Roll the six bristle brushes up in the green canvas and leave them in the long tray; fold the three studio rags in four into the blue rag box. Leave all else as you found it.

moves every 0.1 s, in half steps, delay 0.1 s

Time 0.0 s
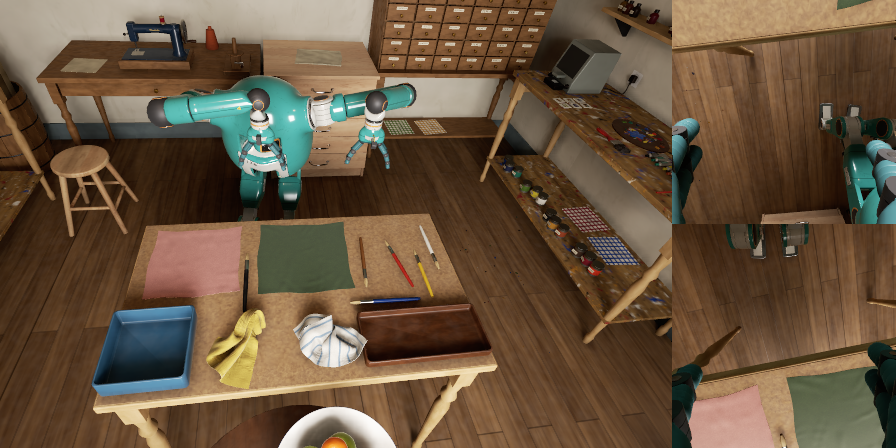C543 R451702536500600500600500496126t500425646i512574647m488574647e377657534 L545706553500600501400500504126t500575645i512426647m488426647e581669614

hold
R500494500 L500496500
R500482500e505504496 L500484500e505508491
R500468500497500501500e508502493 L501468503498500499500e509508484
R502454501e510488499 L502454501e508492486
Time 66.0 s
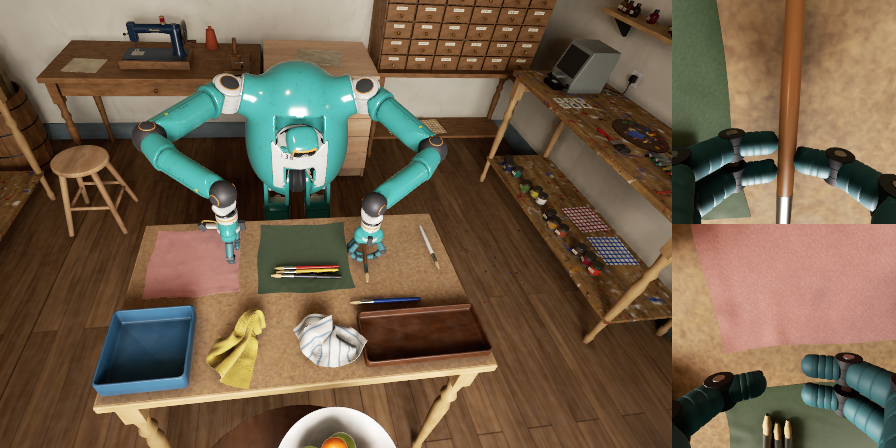C543 R437728453500600500489500599024t500479630i512520631m488520631e378658499 L539741466500600500600500496010t500515629i512488630m488488631e589669520

L477494500500530500500
L474494497500534500500
L471494498500534500500
L471496500500536500500
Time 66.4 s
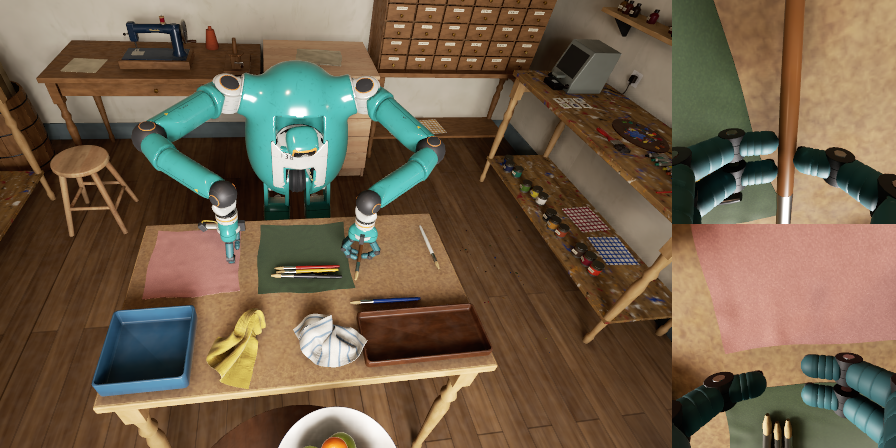C543 R437728453500600500489500599024t500479630i512520631m488520631e378658499 L533740466500600500596500474010t500515629i512488630m488488631e586669517

L470496497500538500500
L468496497500538500500
L468496497500536500500
L468498497500534500500
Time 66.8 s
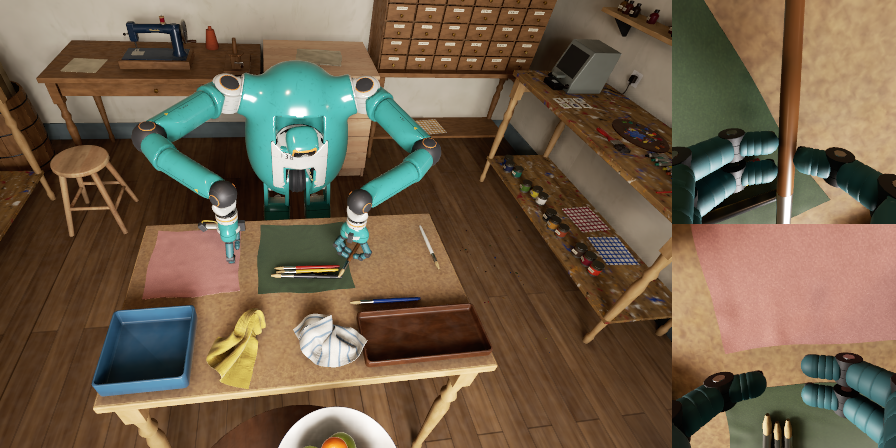C543 R437728453500600500489500599024t500479630i512520631m488520631e378658499 L528739466500600500587500451010t500515629i512488630m488488631e583669515

L470498497500532500500
L468500497500530500500
L466500496500530500500
L461502497500532500500
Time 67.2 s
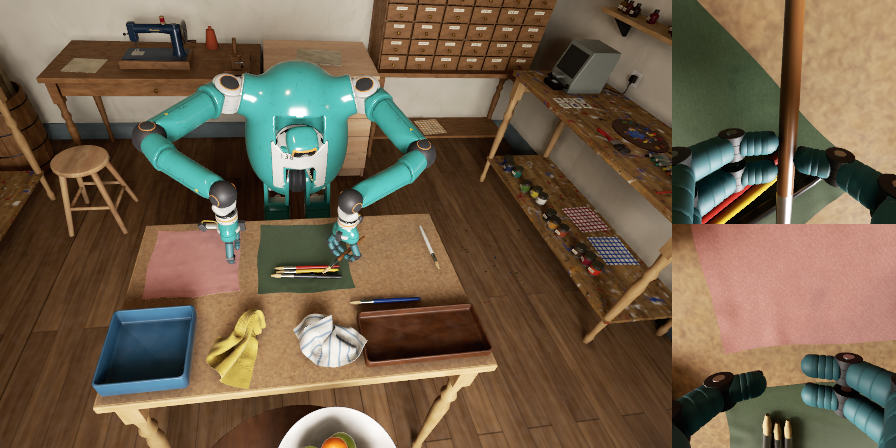C543 R437728453500600500489500599024t500479630i512520631m488520631e378658499 L520739465500600500571500429010t500515629i512488630m488488631e577669511

L459502497498532499500
L457502496498532501500
L456502494499532502500
L456502494500532500500
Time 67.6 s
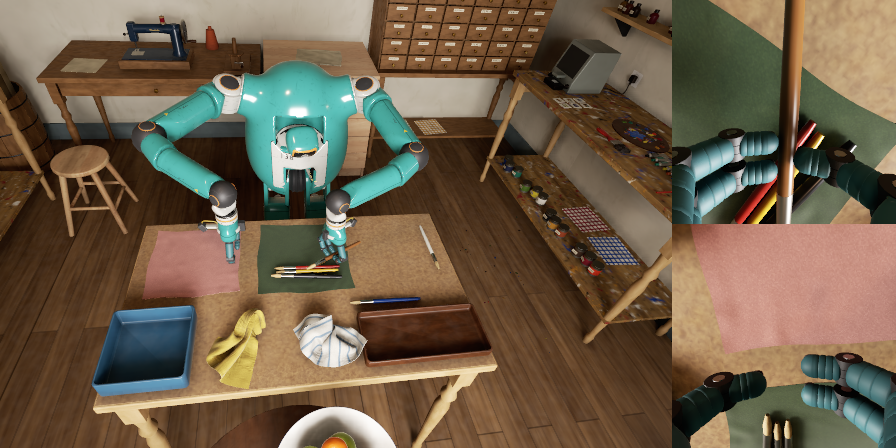C543 R437728453500600500489500599024t500479630i512520631m488520631e378658499 L512739465500600500554500416010t500515629i512488630m488488631e572669509

L456504496500532500500
L457504496500530500500
L461504497500526500500
L466504496498522499500
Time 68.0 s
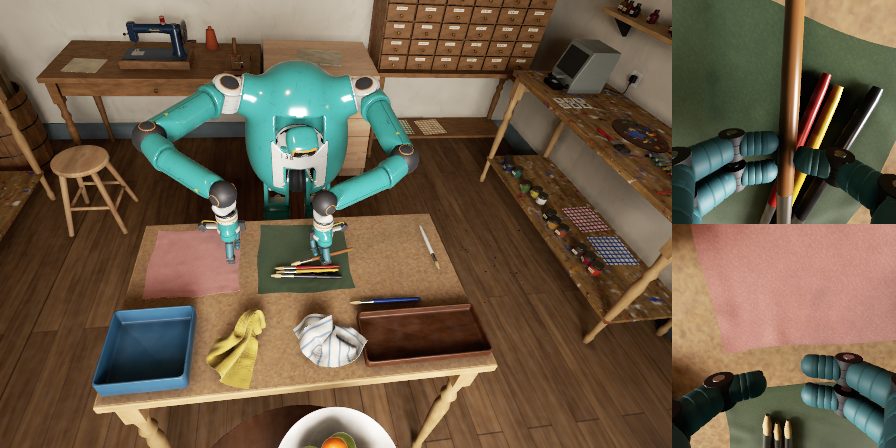C543 R436728453500600500489500599024t500479630i512520631m488520631e378658499 L501740463500600500530500405010t500515629i512488630m488488631e562670505

L470506496498520499500
L474506497500516500500
L480506498500512500500
L486506498499508502500
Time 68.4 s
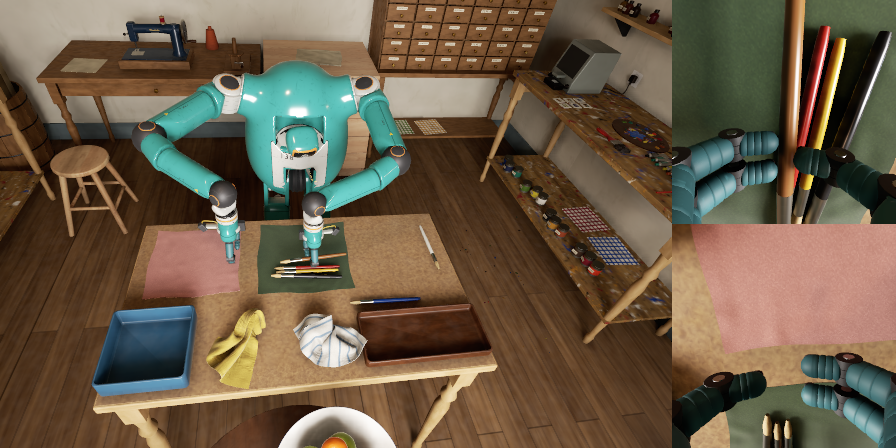C543 R437728453500600500489500599024t500479630i512520631m488520631e378658499 L495741463500600500517500401010t500515629i512488630m488488631e557671504

L488510499499506502500
L492514500500504500500
L492516500
L494514498500502500500
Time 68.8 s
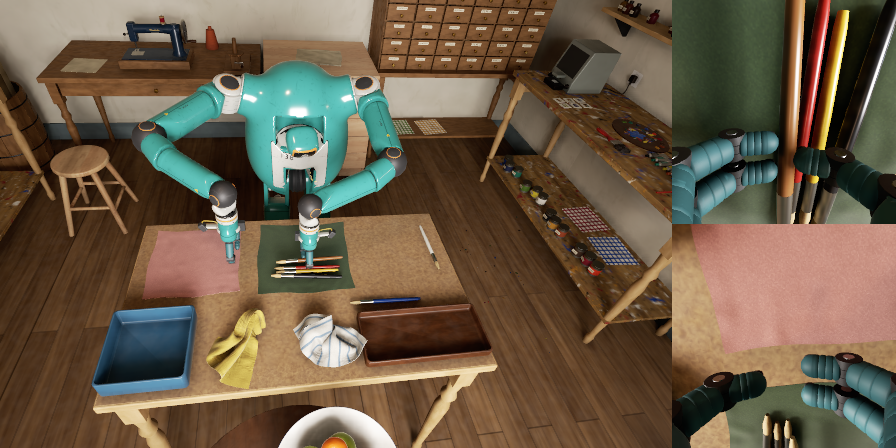C543 R437728453500600500489500599024t500479630i512520631m488520631e378658499 L493743463500600500513500401010t500515629i512488630m488488631e555672503

L496512499
L498506499500502500500
hold
hold
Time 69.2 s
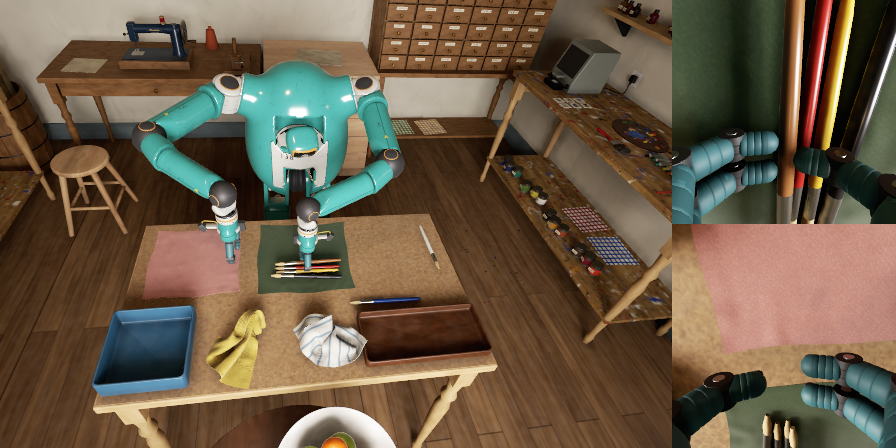C543 R437728453500600500489500599024t500479630i512520631m488520631e378658499 L492746462500600500511500401010t500515629i512488630m488488631e553673503

Lt500498499
Lt500499500i500501500m500501500
Lt500501500i500499500m500499500
Lt500502500i500498500m500498500
Lt500504500i500496500m500496500
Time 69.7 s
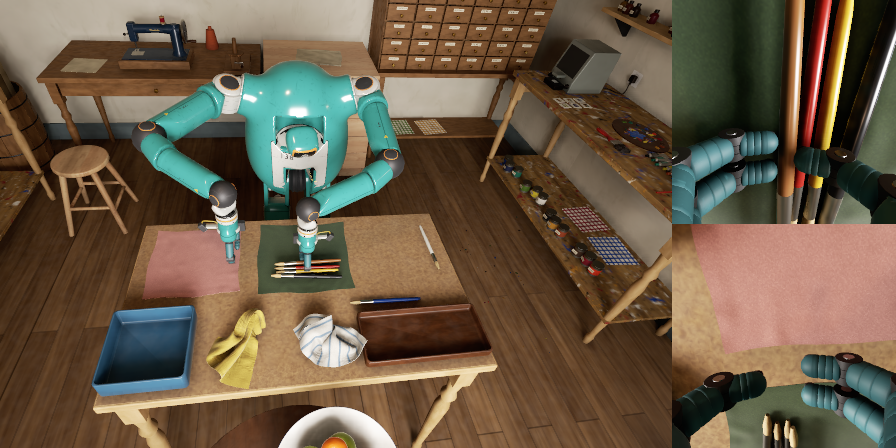C543 R437728453500600500489500599024t500479630i512520631m488520631e378658499 L492746462500600500511500401011t500516630i512488631m488488631e553673503

Lt500505500i500495500m500495500
Li500494500m500493500
Li500495500
hold
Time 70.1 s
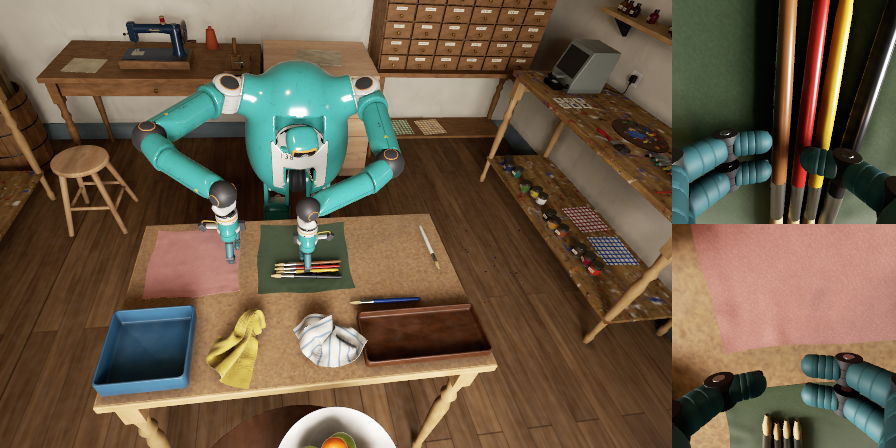C543 R436728453500600500489500599024t500479630i512520631m488520631e378658499 L492745462500600500511500401021t500521630i512483631m488483631e554673503

hold
hold
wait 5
L504494501500498500500
L506486502500496500500
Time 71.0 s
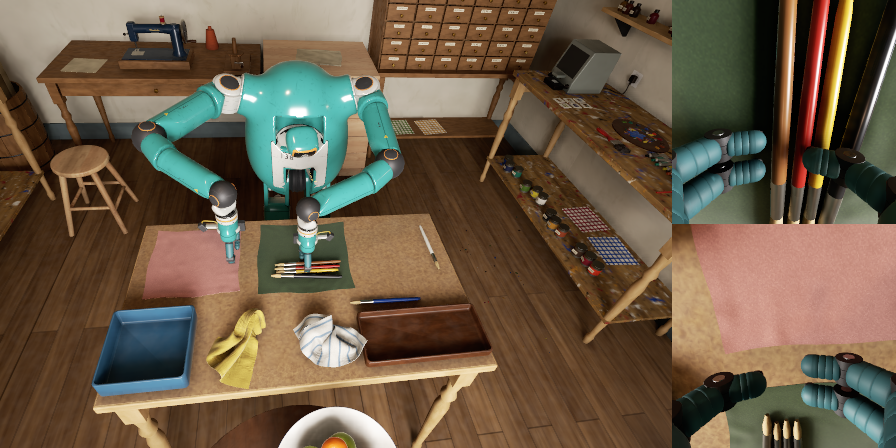C543 R437728453500600500489500599024t500479630i512520631m488520631e378658499 L492745462500600500511500401025t500522630i512480631m488479631e554673503

L508478502500496500500
L510478503500494500500
L512480501500492500500
L514484502500492500500
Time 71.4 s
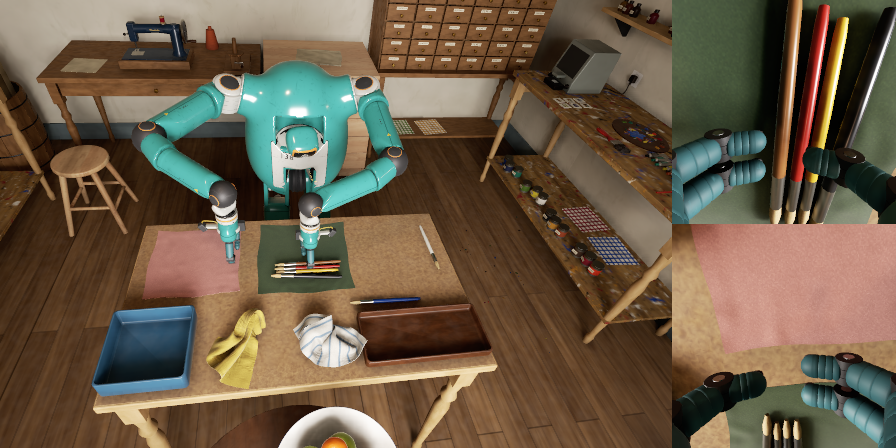C543 R437728453500600500489500599024t500479630i512520631m488520631e378658499 L494741463500600500515500401025t500522630i512480631m488479631e556671503

L518490503500490500500
L524494505500488500500
L529496506500486500500
L535498508500484500500
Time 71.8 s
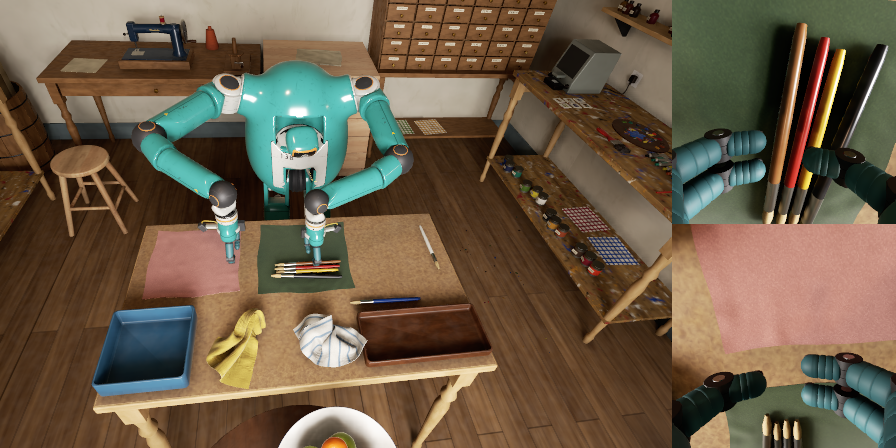C543 R436728453500600500489500599024t500479630i512520631m488520631e378658499 L499739464500600499525499403025t500522630i512480631m488479631e562669505

L543498510502480501500
L549498512502476501500
L552498513500476500500
L556498514500474500500
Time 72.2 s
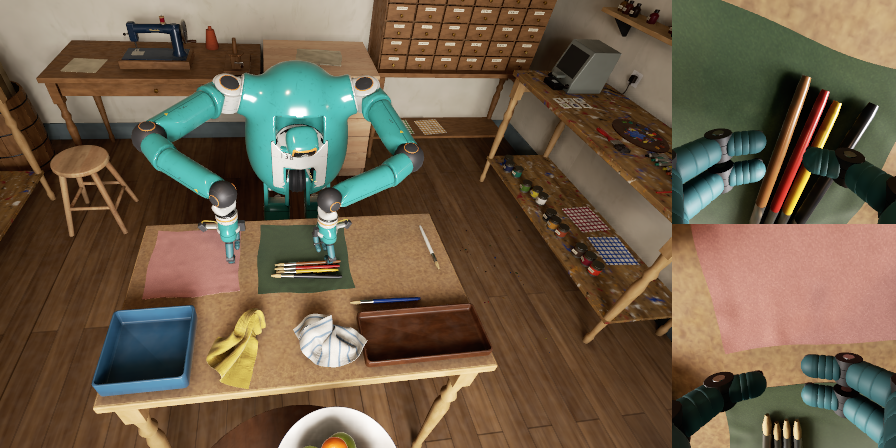C543 R437728453500600500489500599024t500479630i512520631m488520631e378658499 L510739466500600500540500409025t500522630i512480631m488479631e571669508

L562498516501472498500
L566498517501470498500
L568498517500470500500
L572498519502468501500
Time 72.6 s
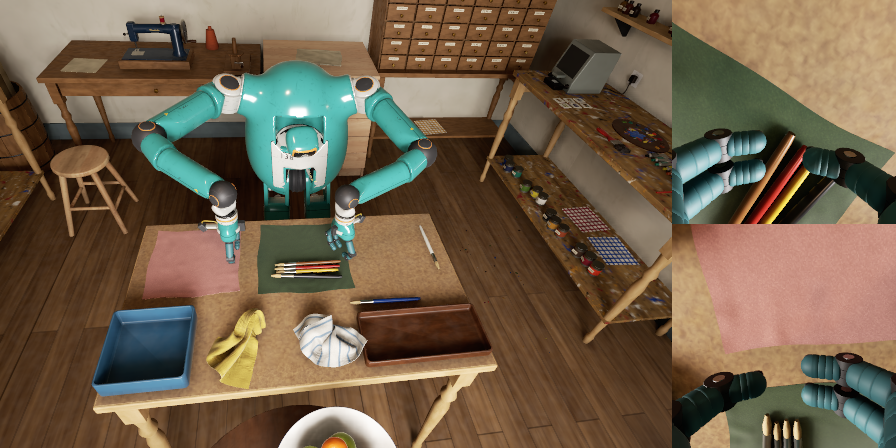C543 R436728453500600500489500599024t500479630i512520631m488520631e378658499 L524738470500600499560499420025t500522630i512480631m488479631e583668515

L574498517502468501500e552484538
L574498517500466500500
L574498519500466500500
L576500520500468500500
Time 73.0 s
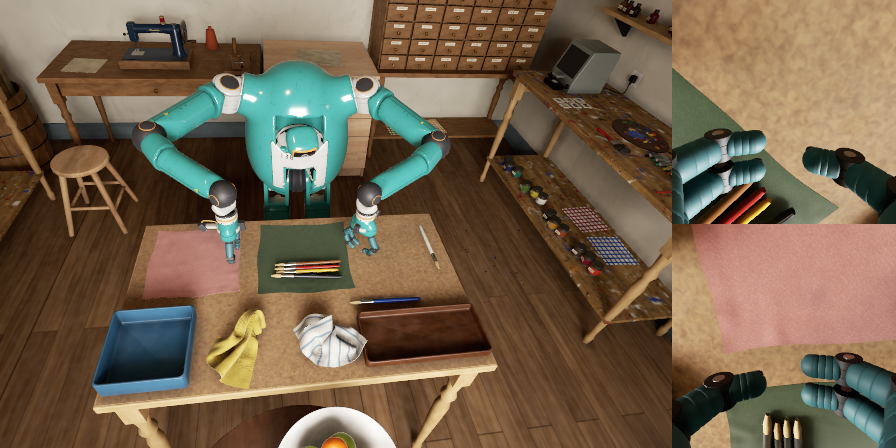C543 R436728453500600500489500599024t500479630i512520631m488520631e378658499 L538738473500600499576500435025t500522630i512480631m488479631e592665521

L576500520500468500500
L576498520500468500500
L574498517502468499500
L572500517502470501500
